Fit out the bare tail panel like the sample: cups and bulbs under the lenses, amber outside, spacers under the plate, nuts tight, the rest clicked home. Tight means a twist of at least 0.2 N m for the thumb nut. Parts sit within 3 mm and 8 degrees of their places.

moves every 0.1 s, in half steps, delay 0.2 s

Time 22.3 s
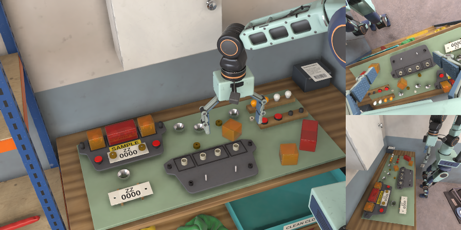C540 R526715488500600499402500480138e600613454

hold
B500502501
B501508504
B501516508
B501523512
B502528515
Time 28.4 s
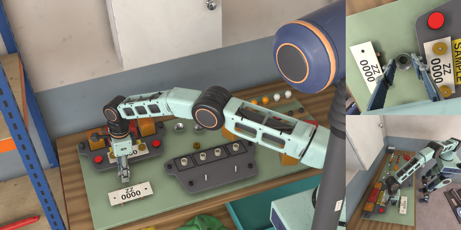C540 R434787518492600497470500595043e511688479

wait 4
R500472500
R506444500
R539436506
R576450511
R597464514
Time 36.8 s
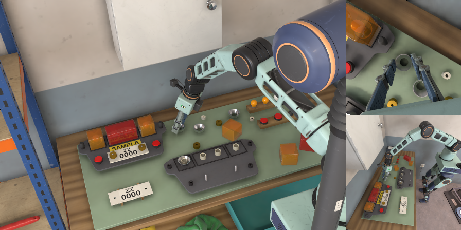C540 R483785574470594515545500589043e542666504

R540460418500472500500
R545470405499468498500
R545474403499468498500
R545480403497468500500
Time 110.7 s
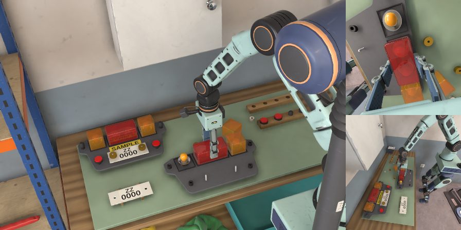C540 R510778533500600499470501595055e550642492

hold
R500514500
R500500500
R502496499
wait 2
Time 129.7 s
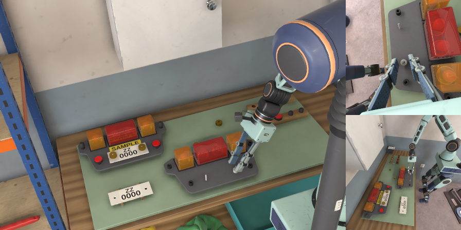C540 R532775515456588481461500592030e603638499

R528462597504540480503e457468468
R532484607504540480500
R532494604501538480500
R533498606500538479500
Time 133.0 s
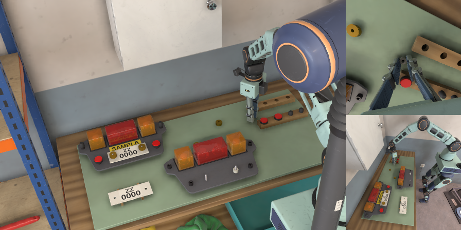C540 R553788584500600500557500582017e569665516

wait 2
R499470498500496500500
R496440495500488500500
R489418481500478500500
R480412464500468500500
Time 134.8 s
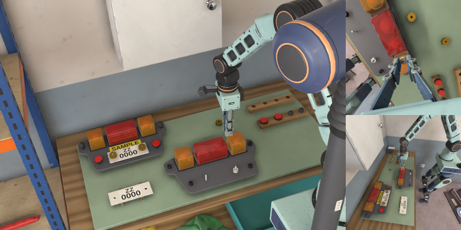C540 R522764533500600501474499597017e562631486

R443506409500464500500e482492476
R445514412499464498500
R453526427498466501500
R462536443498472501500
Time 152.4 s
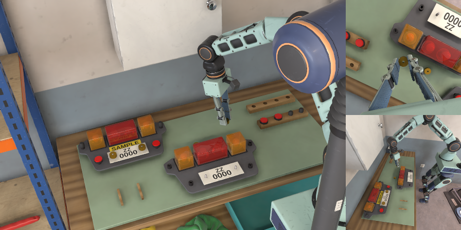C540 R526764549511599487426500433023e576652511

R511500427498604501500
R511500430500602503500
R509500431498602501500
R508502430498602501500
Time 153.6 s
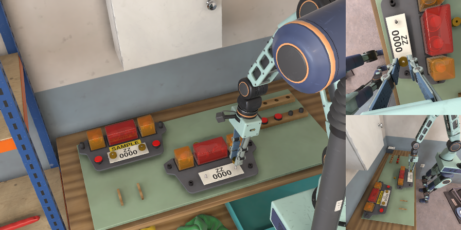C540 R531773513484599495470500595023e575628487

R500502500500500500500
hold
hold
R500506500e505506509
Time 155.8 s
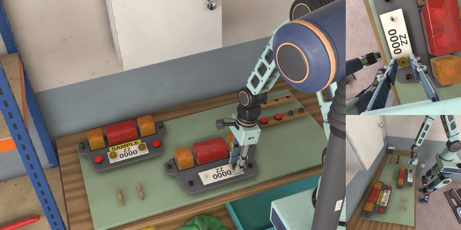C540 R531779513485599495470500595035e572632491

R496498498507500478500
R498498501506484482500
R500500503503456492500
R503500500500428497500
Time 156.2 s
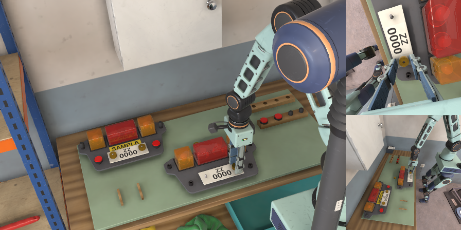C540 R530779513500600500461500592035e559631484

R500500500502404499500
R500500500502390499500
R500502500499388498500e538508528
R500502500499388498500
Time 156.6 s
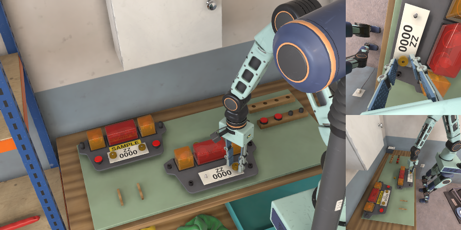C540 R531779513500600500409500541035e563631487

R500500500500388500500
R502500499499386498500
R502500499499384498500
R500502500500386500500e542516530
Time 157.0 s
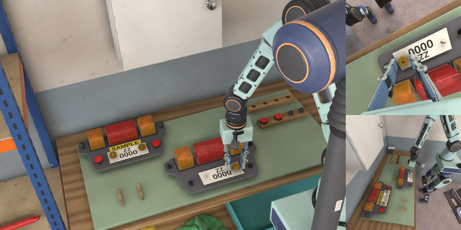C540 R531779513500600500405500468035e571633492

R500502500500388500500
R501500502499386498500
R500500500499386498500
R499502498499386498500
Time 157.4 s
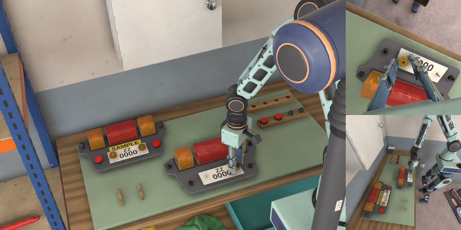C540 R531779513500600500464500407035e579637499

R500502500499386498500
R500500500500384500500e539528527
R500500500500384500500
R502502499499386498500
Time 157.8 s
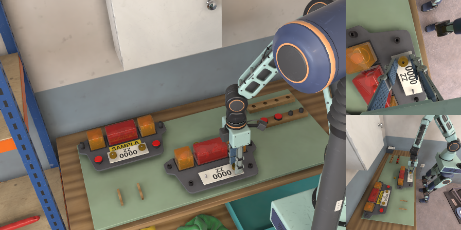C540 R530779513500600500548500412035e587642504

R500502500499386498500
R500500500500396500500e530528519
R500500500500414500500
R500500500500442500482
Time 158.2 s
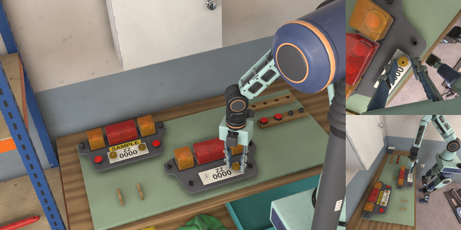C540 R531779513500600500599500485035e594648509

R500500500500474500500
hold
hold
hold
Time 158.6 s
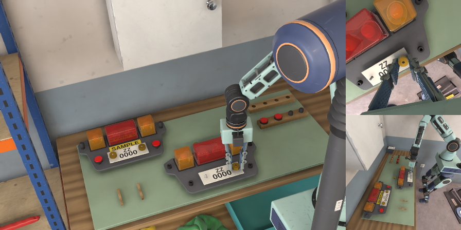C540 R530779513500600500600500503025e595650510

hold
R502500499500500500490
hold
hold
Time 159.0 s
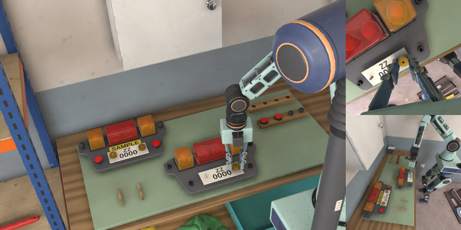C540 R530779513500600500600500503024e595650510

hold
hold
R502500499500528500500
R502500499500560500500
R502500499500586500500e481482487
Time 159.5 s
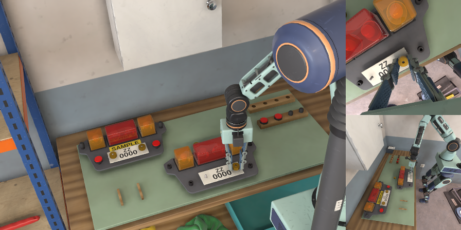C540 R530779513500600500600500501024e595649509

R502500499500604500500
R502500499501610502500
R502500499501612502500
R502500499501614502500
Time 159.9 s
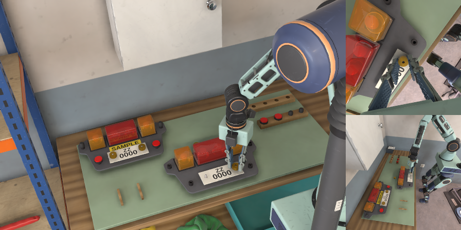C540 R530779513500600500579500439024e589644506

R502500499501616502500e468476478
R502500499501616502500
R502500499500612500500
R500498500500614500500
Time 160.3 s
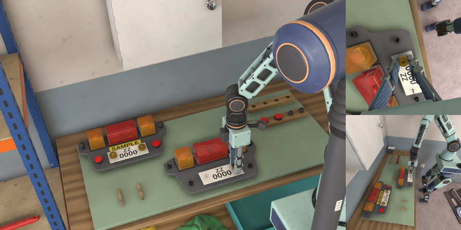C540 R530779513500600500506500400024e583639501

R500498500500614500500
R500498500500614500500
R500498500501610502500e468486475
R500498500501610502500
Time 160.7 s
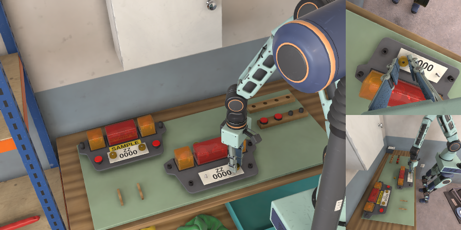C540 R530779513500600500428500430024e574635495

R500498500500610500500
R500498500500612500500
R500498500501612502500
R500498500501612502500
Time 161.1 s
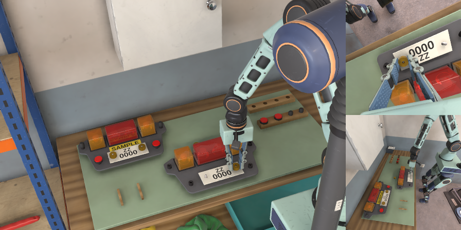C540 R531779513500600500400500506024e567633490

R500498500501610502500
R500498500501610502500e475494477
R500498500501612502500
R500496500501610502500
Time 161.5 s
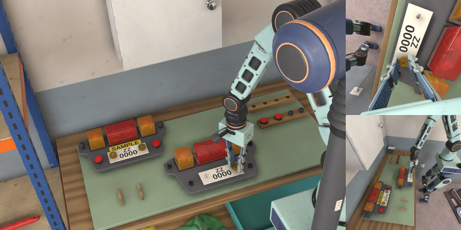C540 R531779513500600499439501579024e560632485

R500496500503612500500
R498496501503612500500
R500496500503610500500
R499496498503610500500e455502463
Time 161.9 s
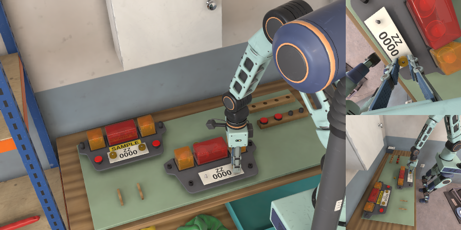C540 R531780513500600499519501598024e553631480

R499496498502610499500e436508447
R499496498500608500500e418518433
R499496498500606500500e412530425
R499496498502592499500e417536429
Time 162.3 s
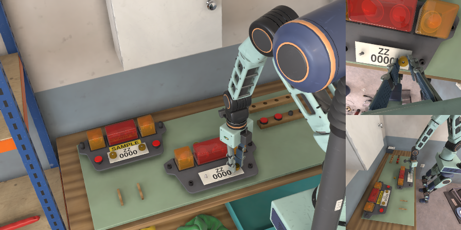C540 R531780513500600499586500551024e541633470

R499496498502570499500e416546427
R497494500500540500500e439538444
hold
hold
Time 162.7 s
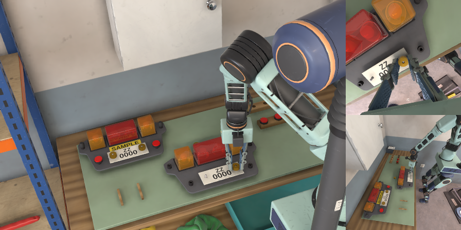C540 R531780513500600499599500490024e525642457

hold
R497494500500498500511
hold
hold
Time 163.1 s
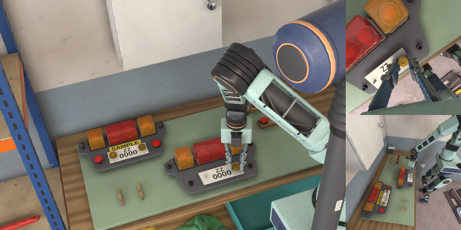C540 R531780513500600500599500489024e524643456

hold
R502502499500484500500
R502502499502456499500
R500500500502426499500
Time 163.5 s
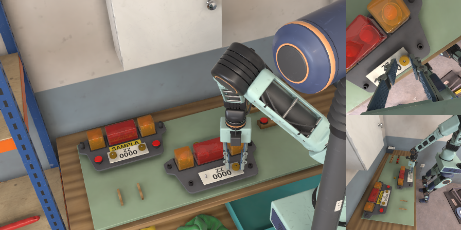C540 R530779513500600500600500491035e525642456

R501500502500402500500
R503500500499388498500
R503500500499382498500
R500500500500384500500
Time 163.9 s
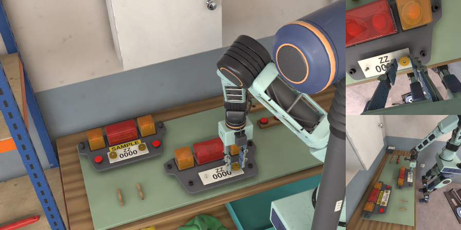C540 R531779513500600500587500549035e531638461

R501500502500386500500
R502500499502384499500
R500500500502384499500
R500500500499384498500
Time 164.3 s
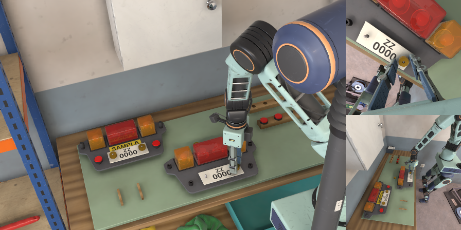C540 R531779513500600500517500599035e539634467

R501500502499384498500
R501500502500384500500
R502500499500384500500
R502500499499384498500
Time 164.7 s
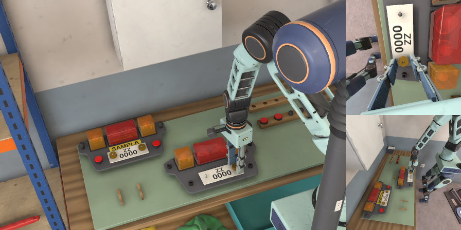C540 R531779513500600500434500575035e546632473

R500500500499386498500
R498500501500386500500
R500500500500384500500
R500500500500384497500
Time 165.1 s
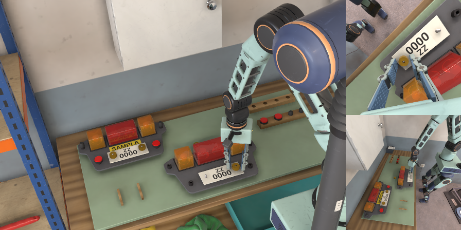C540 R531779513500600500400500496035e553631479

R500500500500384497500
R500500500499384498500
R503500500499384498500
R501500502500384500500
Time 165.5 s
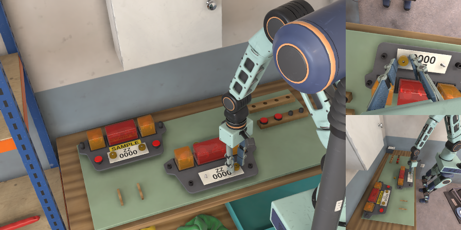C540 R531779513500600500449500414035e559631484

R500500500500384500500
R500500500499384498500
R500502497499384498500
R500502500500384500500
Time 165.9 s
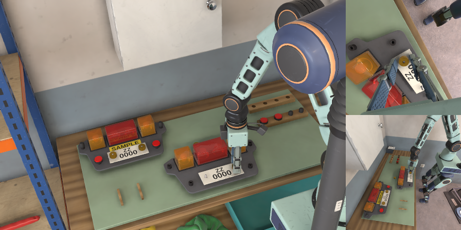C540 R531779513500600500523500403035e567632489

R500500500500386500500
R500500500499396498500
R502502499499412498500
R500500500500442500482
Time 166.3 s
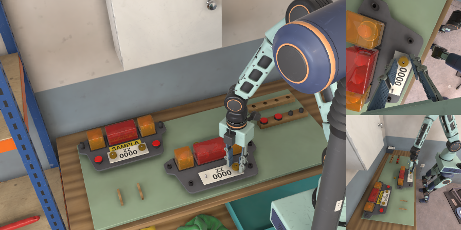C540 R531779513500600500589500455035e574635495

R500500500500474500500
hold
hold
hold
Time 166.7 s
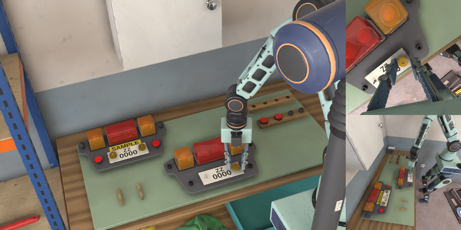C540 R530779513500600500599500490025e576636497

hold
hold
R503500500500500500490
R503500500500516500500
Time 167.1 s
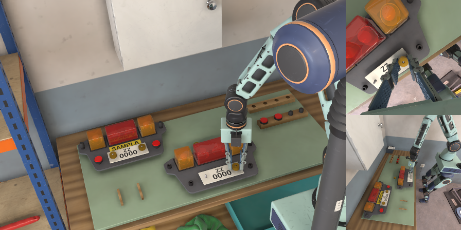C540 R530779513500600500599500489024e576636497

R503500500500544500500
R502500499500574500500
R502500499501600502500
R502500499501616502500
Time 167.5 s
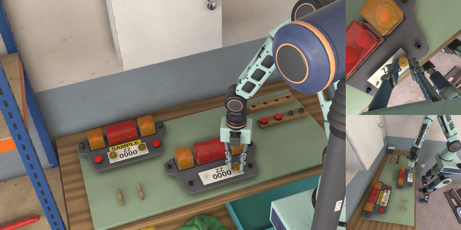C540 R531779513500600500595500468024e574635495

R500500500501616502500
R500500500501618502500
R500500500501618502500
R500500500500616500500
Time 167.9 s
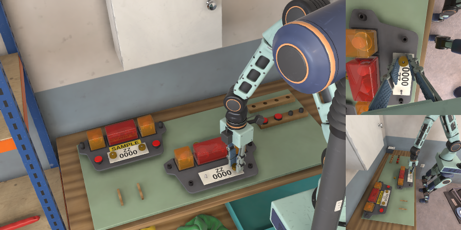C540 R531779513500600500539500408024e566632489

R500498500500616500500
R500498500501616502500
R498498501501618502500
R498498501500616500500
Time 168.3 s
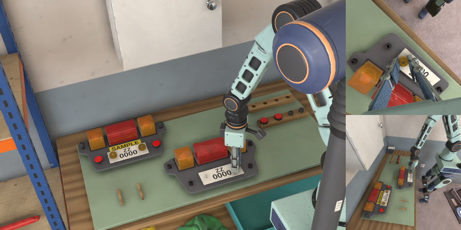C540 R531779513500600500453500412024e559631484

R500498503500616500500
R500498503501616502500
R500498503501618502500
R500498503501618502500
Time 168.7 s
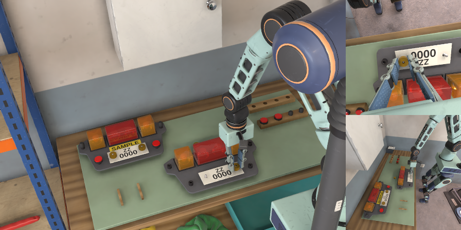C540 R531779513500600499402500480024e552631479

R500498503501616502500
R500498503501616502500
R501498502501614502500
R500498500503616500500
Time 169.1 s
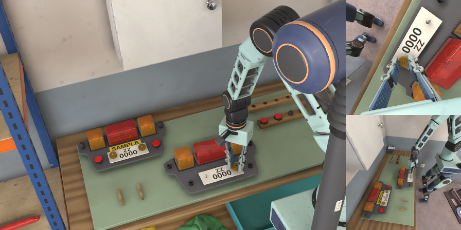C540 R531780513500600499423501564024e545632474

R500498500503616500500
R500498500503616500500
R500498500503616500500
R500498500503616500500
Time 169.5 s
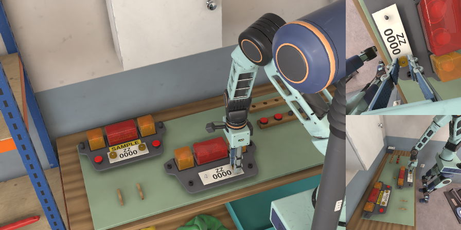C540 R531780513500600499511501599024e538635468

R500496500503616500500
R500496500500616500500
R499496498500614500500
R499496498500604500500
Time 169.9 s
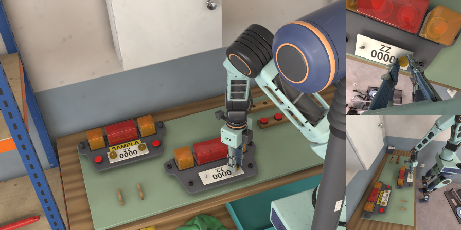C540 R531780513500600500578500562024e530638462

R499496498500586500500e467522471
R497496500500558500500e471522475
R497496500500526500500
hold
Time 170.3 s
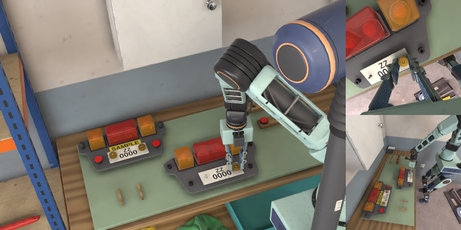C540 R531780513500600500600500492024e523643456

hold
R497496500500498500511
hold
hold
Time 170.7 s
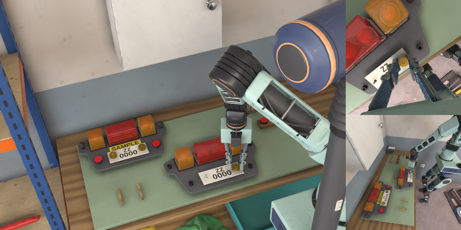C540 R531780513500600500599500488024e523644455

hold
R502502499500494500500
R502502499500470500500
R502500499500442500500
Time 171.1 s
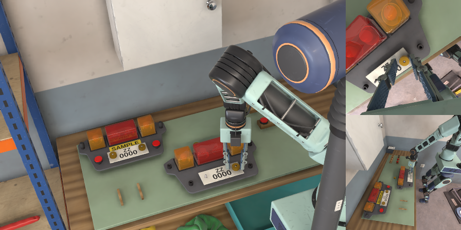C540 R531779513500600500599500490035e523643455

R502500499500412500500
R503500500502392499500
R503500500500386497500
R500500500499384498500
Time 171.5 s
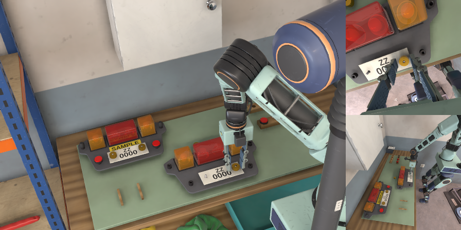C540 R531780513500600500587500550035e529639460

R500500500500386500500
R501500502500382500500
R500500500499382498500
R500500500499384498500
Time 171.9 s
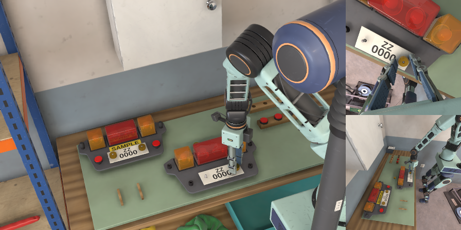C540 R531780513500600500516500599035e537635466

R500498500500384500500
R501500502500386500500
R501500502500384500500
R500500500500386500500
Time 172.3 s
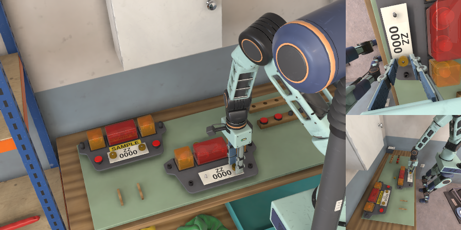C540 R531779513500600500434500575035e544632472

R502500499500384497500
R500500500500384497500
R498500501500384500500
R501500502500384500500
